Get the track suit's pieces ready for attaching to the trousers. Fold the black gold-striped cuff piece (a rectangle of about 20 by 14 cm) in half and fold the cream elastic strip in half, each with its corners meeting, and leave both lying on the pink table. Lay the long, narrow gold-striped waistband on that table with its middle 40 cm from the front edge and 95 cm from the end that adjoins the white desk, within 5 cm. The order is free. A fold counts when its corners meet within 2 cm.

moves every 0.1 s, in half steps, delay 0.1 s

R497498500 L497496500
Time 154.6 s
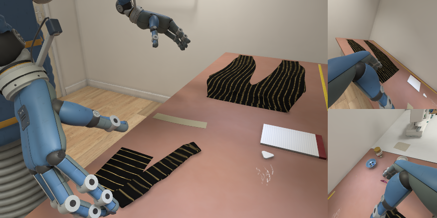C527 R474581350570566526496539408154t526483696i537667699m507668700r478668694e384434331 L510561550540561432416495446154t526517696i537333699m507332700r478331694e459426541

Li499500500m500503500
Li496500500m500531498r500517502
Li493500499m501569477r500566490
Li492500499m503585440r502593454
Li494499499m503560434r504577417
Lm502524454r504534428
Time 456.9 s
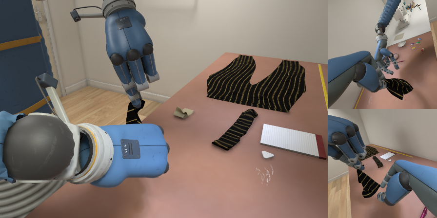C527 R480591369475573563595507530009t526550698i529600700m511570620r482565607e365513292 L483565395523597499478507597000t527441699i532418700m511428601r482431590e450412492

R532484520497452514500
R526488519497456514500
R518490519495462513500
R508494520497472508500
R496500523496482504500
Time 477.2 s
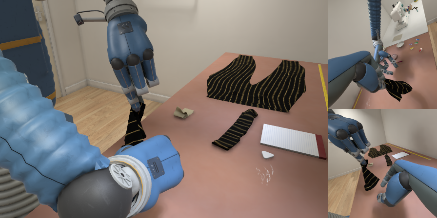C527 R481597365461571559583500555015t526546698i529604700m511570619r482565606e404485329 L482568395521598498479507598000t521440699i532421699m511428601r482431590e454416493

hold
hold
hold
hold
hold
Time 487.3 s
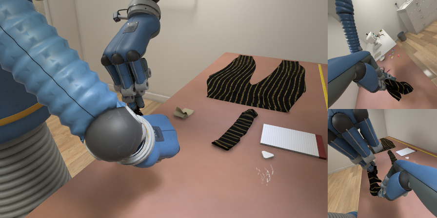C527 R479597384456574551583510556000t526561699i531583700m511572601r482569590e408472340 L480568394516598486539507592000t521440699i532421699m511428601r482431590e472435515

hold
hold
hold
hold
hold
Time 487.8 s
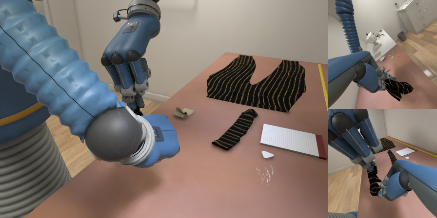C527 R479597384456574551583510556000t526561699i531583700m511572601r482569590e408472340 L480568394516598486539507592000t521440699i532421699m511428601r482431590e472435515

hold
hold
hold
hold
hold
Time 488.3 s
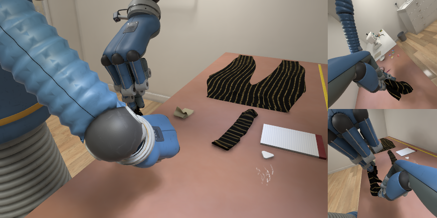C527 R479597384456574551583510556000t526561699i531583700m511572601r482569590e408472340 L480568394516598486539507592000t521440699i532421699m511428601r482431590e472435515

hold
hold
hold
hold
hold
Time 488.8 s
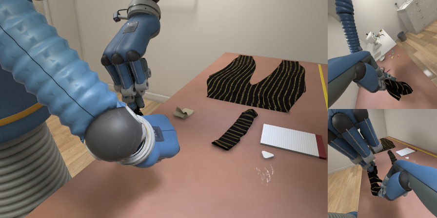C527 R479597384456574551583510556000t526561699i531583700m511572601r482569590e408472340 L480568394516598486539507592000t521440699i532421699m511428601r482431590e472435515

hold
R496496496499504499500 L497498500499494501500
R492494491499508499500 L497500500498488504500
R487490483499516496500 L500502500500476508500
R481486474497522494500 L500504500500468511500
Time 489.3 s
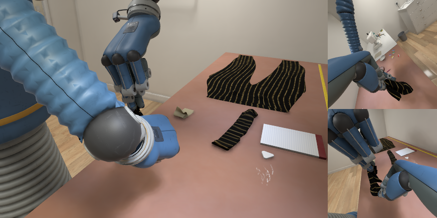C527 R479597383457574552583510554000t526561699i531583700m511572601r482569590e407471340 L480568394516598485537508592000t521440699i532421699m511428601r482431590e472435515

R477484467497530491500e458458443 L500506500499460514500
R475480461496534490500t502516495 L501506499498456515500
R472480461496538490500 L503508500498454518500
R473478462496538490500 L504508502498454518500
R472480464495538491500 L504510502498454518500
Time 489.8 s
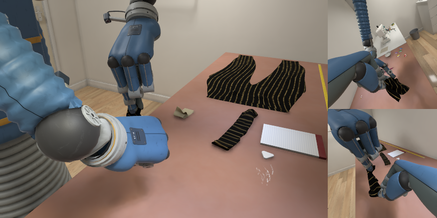C527 R477595378471577557592507538000t526561699i531583700m511572601r482569590e399461330 L481569394510599488513511599000t521440699i532421699m511428601r482431590e470433513

R473480465495536491500 L504510502499454517500
R473480468495536491500e420488411 L504512502499452517500
R473480471496536490500e408506397 L503512503499454517500
R474480475495536491500 L504512504497454517500
R475482482492534491500 L503512506495458515500
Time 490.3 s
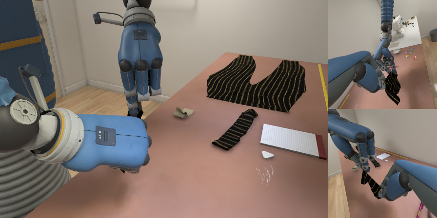C527 R474592372491581559599502514000t525560699i531583700m511572601r482569590e383454313 L481572394501599488481512597000t521441699i532421699m511428601r482431590e469431510

R473488500492526497500e384590378 L503512506494462514500e516524499
R477490502493522498500e381630381 L503512506493468510500
R482488498494518497500e393640403 L503510506494474508500
R489486488495520494500e407632426 L501510507493476507500
R488486490493522493500e414628443 L501512507491474508500
